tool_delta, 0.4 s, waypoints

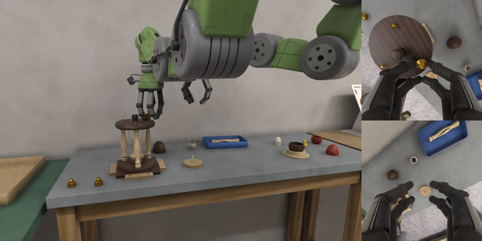R 64 107 947, -1 100 0, 95 0 -31, 32, tips 19 -24 146, 18 24 146, -18 24 146, -18 -23 146. L -105 148 829, 0 100 0, 39 0 92, 19, tips 20 17 147, 18 -18 147, -18 -6 144, -18 8 144. Base. Camera 334, 0 20 98, 100 1 0

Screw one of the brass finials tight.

R500500500500500500501t500499500i500500500m500499500r500500500 L501502496500500489507t500505500i500495500m500494500r500506501 B500500500
